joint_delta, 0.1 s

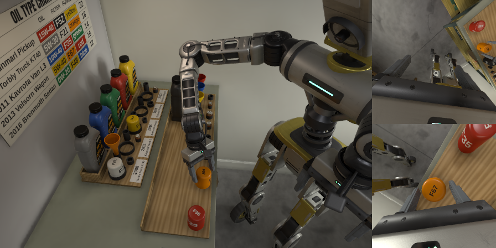R joints 71 50 -100 108 -96 55 -41, 376 -132 72, -5 34 -94, 99 13 0, 73. L joints 107 59 -82 124 -69 103 -112, 333 216 354, 0 0 -100, 0 -100 0, 110. Torso joints 482. Base. Camera 690 278 812, -36 -62 -69, -86 50 0

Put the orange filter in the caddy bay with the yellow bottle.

R485493495485489486495500 B500500500
